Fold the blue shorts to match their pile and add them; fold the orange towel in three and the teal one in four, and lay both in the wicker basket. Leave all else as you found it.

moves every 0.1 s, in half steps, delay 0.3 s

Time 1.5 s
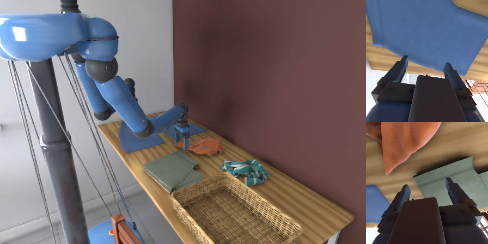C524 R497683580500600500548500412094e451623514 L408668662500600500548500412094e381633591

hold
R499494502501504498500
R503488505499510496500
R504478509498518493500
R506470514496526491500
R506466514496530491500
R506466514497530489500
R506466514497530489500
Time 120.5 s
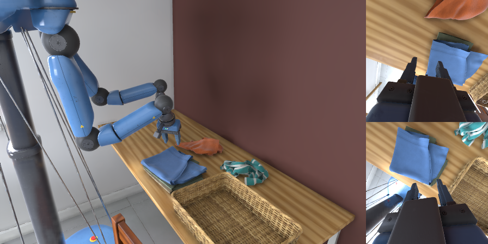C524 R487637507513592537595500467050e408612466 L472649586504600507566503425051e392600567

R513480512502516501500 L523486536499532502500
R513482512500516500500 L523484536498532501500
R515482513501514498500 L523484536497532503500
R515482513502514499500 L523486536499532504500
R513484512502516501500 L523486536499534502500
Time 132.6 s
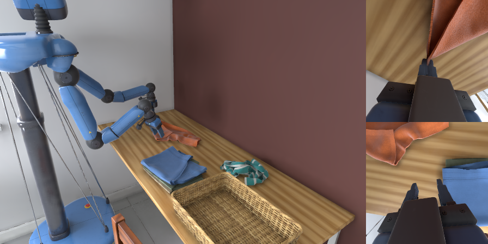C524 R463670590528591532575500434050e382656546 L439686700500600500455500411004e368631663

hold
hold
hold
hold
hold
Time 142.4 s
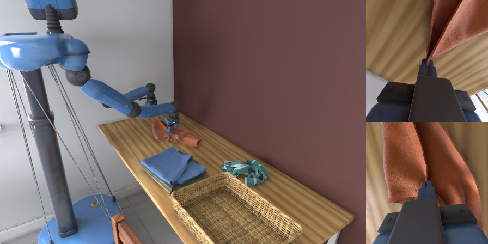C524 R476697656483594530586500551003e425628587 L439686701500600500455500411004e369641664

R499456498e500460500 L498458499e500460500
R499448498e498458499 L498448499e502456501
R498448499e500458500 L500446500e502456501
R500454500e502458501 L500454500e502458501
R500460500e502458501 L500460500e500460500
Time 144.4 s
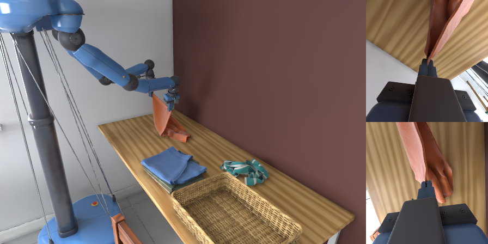C524 R476653656483594530586500551003e426584588 L439642701500600500455500411004e369597664

hold
hold
hold
hold
hold
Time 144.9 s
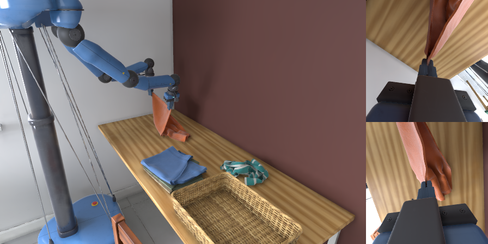C524 R476652656483594530586500551003e425583587 L439641701500600500455500411004e369596664

hold
hold
R500484500499500498500 L505492505502504499500
R499464502500502492500 L511482513507510498500
R499446504501502488500 L515470519511514497500
R501432504502502486500 L519462522516516496500
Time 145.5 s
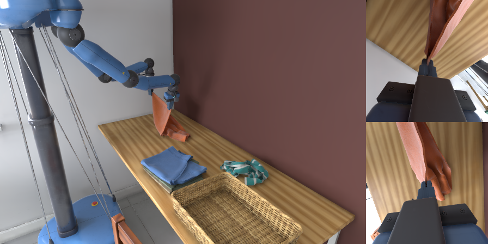C524 R476651656483594529586499551003e425584587 L439640702501600501454501411004e370595664

R501426504502504484500 L523458523518518497500
R503428503501504482500 L524454524518520497500
R505428504503502482500 L527450522518520495500
R507428504505502481500 L528448520519518493500
R511430505507502481500 L528444518519516491500
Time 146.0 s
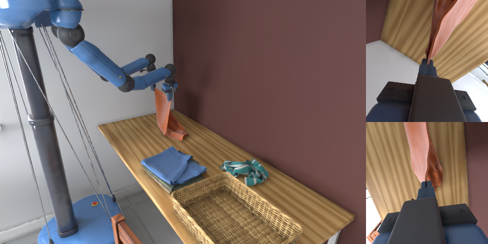C524 R476633657499595531586485548003e419589585 L445630708505599514441514421004e373593665

R518430509510502480500 L526438518522514490500
R525432513510500480500 L525434515522512488500
R531434515510500480500 L527432514522512488500
R535434516512500480500 L529430516522514488500
R537436517512500480500 L528430518522512490500
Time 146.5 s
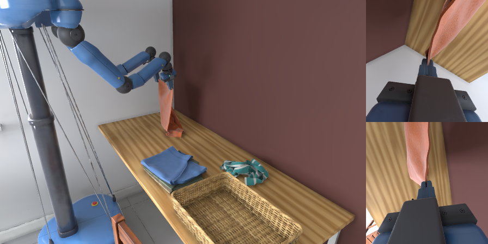C524 R480613659516591538583466545003e417590586 L453614713517594531432534435004e376591664

R536434519512500479500 L529430516520510489500
R534432518510500480500 L531430517518510487500
R534432518509500482500 L532432518516506486500
R534432520509500484500 L532434518511502484500
R534434518508500486500 L534434518508500486500
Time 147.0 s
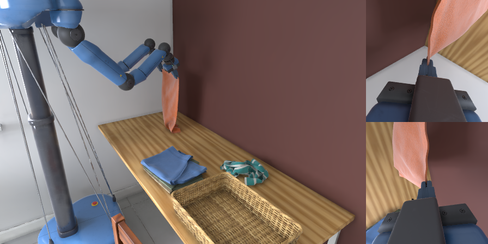C524 R490595664532582547574447541003e421586588 L461595718531583546431553451003e380587664

R534436518508500486500 L534436520508500486500
R529450514508500488500 L529448516508500488500
R520464512505500491500 L520464512505500491500
R509480507504500495500 L509480505
L502492501
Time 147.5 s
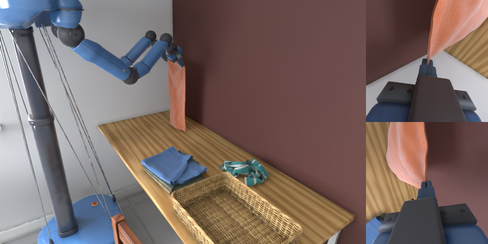C524 R500578669543573553567435537003e426579592 L470578723541575552438565456003e386580666

L498498499501500498500
hold
hold
L501500498
hold
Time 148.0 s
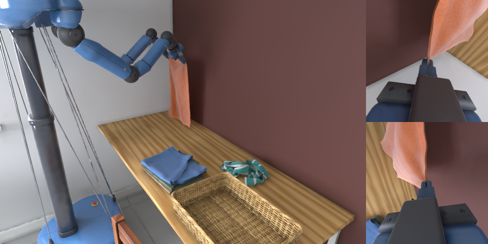C524 R501575670544572554565433536003e426578593 L471575724543573553439567457003e387579667

hold
hold
hold
hold
hold
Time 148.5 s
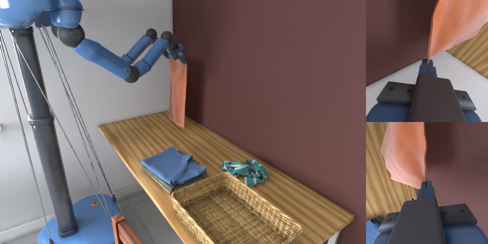C524 R501576670544572554565433536003e426578593 L472575724543573553439567457003e387579667

hold
hold
hold
hold
hold
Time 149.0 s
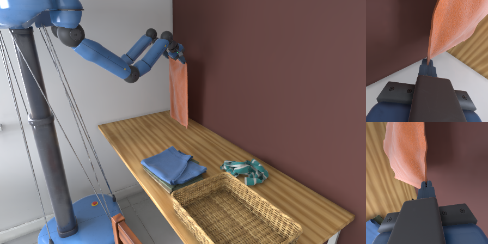C524 R501576670544572554565433536003e426578593 L472575724543573553439567457003e387579667

hold
hold
hold
hold
hold
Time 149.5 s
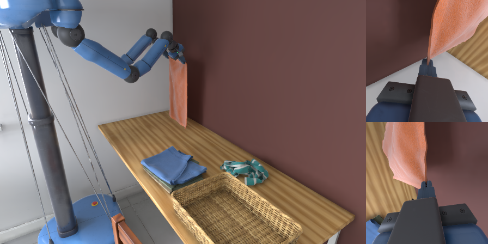C524 R501575670544572554565433536003e426578593 L472575724543573553439567457003e387579667

hold
hold
hold
hold
hold
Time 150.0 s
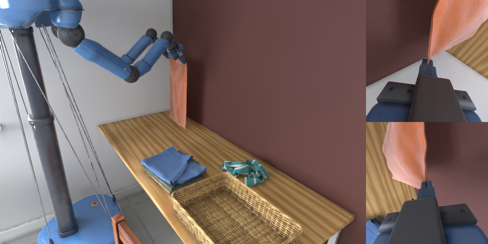C524 R501575670544572554565433536003e426578593 L472575724543573553439567457003e387579667

hold
hold
hold
hold
R495512496498500499500 L493512496500500500500
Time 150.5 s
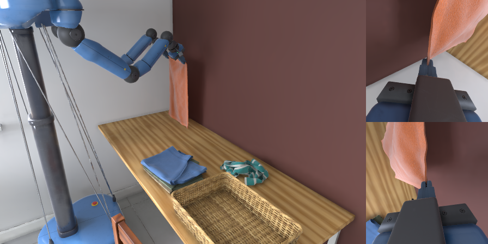C524 R501576670544572554565433536003e426578593 L472575724543573553439567457003e387579667

R488528492498500501500 L488528492499500502500
R479542488499500504500 L480540488499500504500
R473550484499500504500 L473550484499500504500
R468552482499500504500 L466552482499500504500
R462548479497500503500 L462550479497500503500
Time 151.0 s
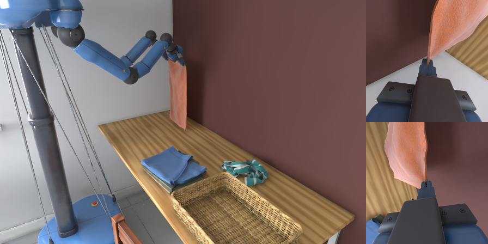C524 R499581669543573553566435537003e424581591 L469581722542574552438565456003e385583665

R458546478496500505500 L458546478496500505500
R457544477 L455544477496500505500
R455542475497500503500 L455542475498500506500
R453540474496500505500 L453540474498500506500
R451540474498500506500 L453538474497500503500
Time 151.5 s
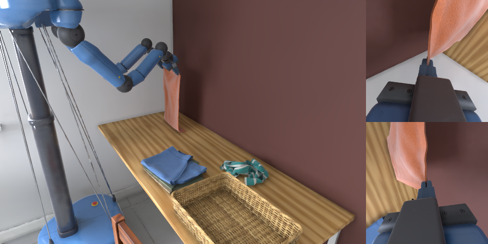C524 R488595663540576551569438538003e416592585 L459595716538578550435561455003e374593661

R451540474498500506500 L453538474497500503500
R453538474496500505500 L451538474498500506500
R453538474496500505500 L453540474498500506500
R453540474496500505500 L453540474496500505500
R453542474496500505500 L453540474496500507500
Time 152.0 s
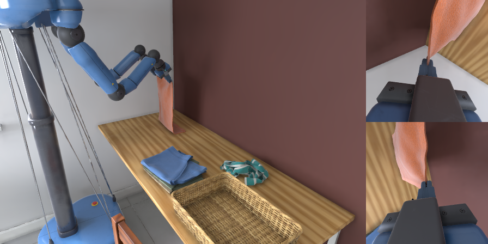C524 R475606656536579549572443539003e406600577 L445606709535580549433558453003e362602655

R455542475496500507500 L455542475496500507500
R455540475496500507500 L455542475496500507500
R453540474496500507500 L455540475496500507500
R453542474496500507500 L453540474496500507500
R453542474496500507500 L453540476496500507500
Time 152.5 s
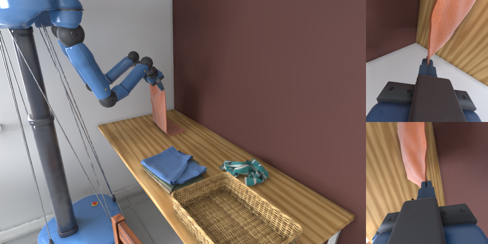C524 R462618649532582547575448541003e396607569 L433618702530583546430552452003e350608649

R453540474496500507500 L453542476495500509500
R453540474495500509500 L453540474495500509500
R453542474495498509500 L453540474496500507500
R453542474496500507500 L455540475496500507500
R453540474496500507500 L455540475496500507500
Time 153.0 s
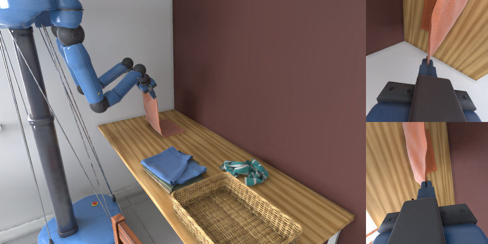C524 R449629641526586544578454543003e387611559 L420629695524587543426545450003e337611644

R453538474495500509500 L453540474495500509500
R453540474495500509500 L451540474495500509500
R453540474495500509500 L451540474495500509500
R451540474495500509500 L453540474493500509500
R451538474495500511500 L453540474493500509500
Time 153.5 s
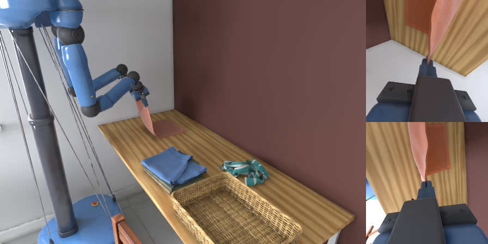C524 R436641634520589540581462544003e378612550 L407641688518590540423538448003e324613639

R453538474495500511500 L451540474495500511500
R453540474495500509500 L452538472495500511500
R451540474495500509500 L452538472495500509500
R451538474495498509500 L451540474495500509500
R453536474495500509500 L453538476493500509500
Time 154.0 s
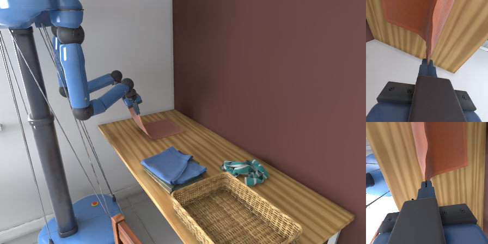C524 R423652627512593536584471546003e372613541 L393652680510593535420529447003e313612636

R462530479495500509500 L464530479494500507500
R473522486 L475520487496500505500
R486512492497500503500 L486510492499500504500
hold
hold
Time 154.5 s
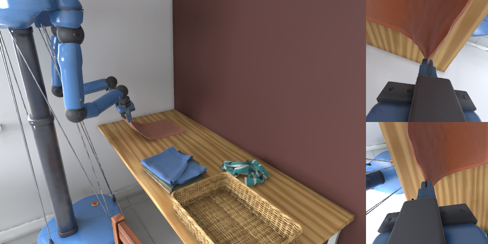C524 R412661621506594533586479547003e367612533 L382661674504595531419521446003e304611633

hold
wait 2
L499500502
hold
hold
L500498500
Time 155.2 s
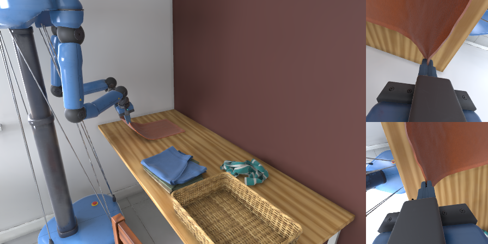C524 R411662620505595532586480547003e367612533 L382662674503595531419521446003e303610633

hold
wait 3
R493500496 L490500497
R482500489499498502500 L479500492499500502500
R472498482499498504500 L470498487499500504500
R465498478497498503500 L461498485496500505500
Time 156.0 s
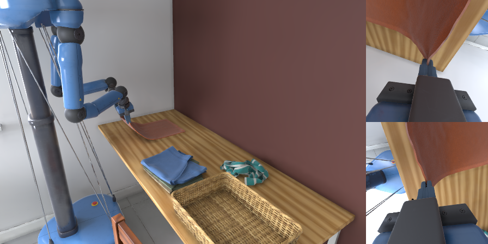C524 R411662620505595532586480547003e367612533 L382661674503595531419521446003e303610633

R463500477496498505500 L459500484
R463500477496498505500 L459500484499500504500
R463500477496498505500 L459500482498500506500
R465500478 L463500485496500505500
R472500482499498504500 L470500489
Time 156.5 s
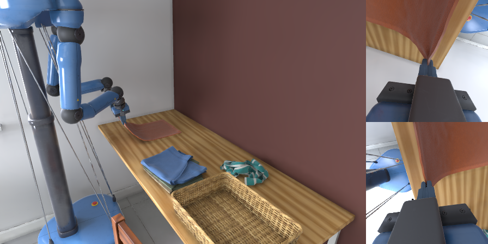C524 R403662615502595530586483549003e365610526 L372661670501596530418518445003e294608631

R482500489497498503500 L479500492499500504500
R501500498497498503500 L496500501499500504500
R518502509497500503500 L512502510498498506500
R532504518496500507500 L524506517496498507500
R543504523493500509500 L533508522496500507500
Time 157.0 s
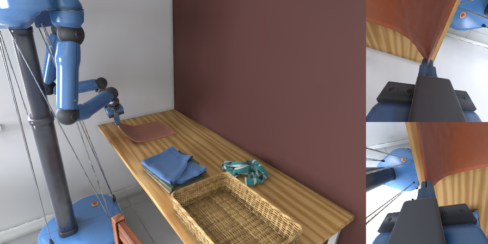C524 R395662611498596529585486551003e364609522 L364661667497596528417514445003e289606629

R547504526494500507500 L537508525495500509500
R545506525494500507500 L537510525495500509500
R543508525494500507500 L537512523495500509500
R543508525496500507500 L537512523498500508500
R543512525496500507500 L535514524498500508500
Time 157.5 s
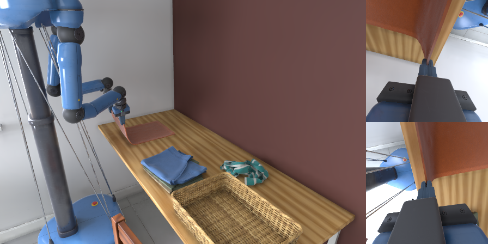C524 R405663617492596525586494551003e368612535 L372663672491597524417506444003e303610632

R543516525494500507500 L537518525496500507500
R541518524494500507500 L537520525496500507500
R539520524496500507500 L535522524495500509500
R539524524496502507500 L533524522496500507500
R538526521496500507500 L533526522498500508500
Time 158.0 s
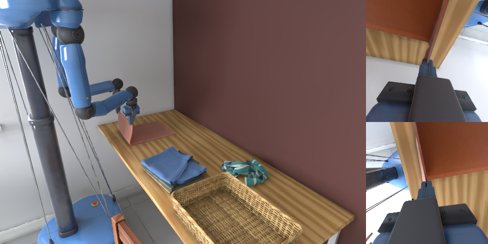C524 R416666624485597521586502552003e378612549 L382668678484597520417498444003e318613637

R536528521496500505500 L531528521498500508500
R534532520496500505500 L529532521496500505500
R532536518495500505500 L529534521497500503500
R532538518 L528536518499500504500
R531540517497500503500 L527538516498500506500
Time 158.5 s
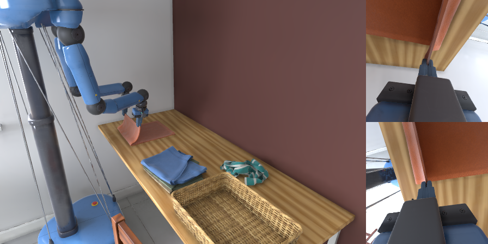C524 R426674630478596518585510551003e388610560 L391675684477596517417490444003e333612643

R527540516 L525538515
R527542516 L524540517
R525544513 L523542515
R523546513 L521542514
R520546510 L519542514
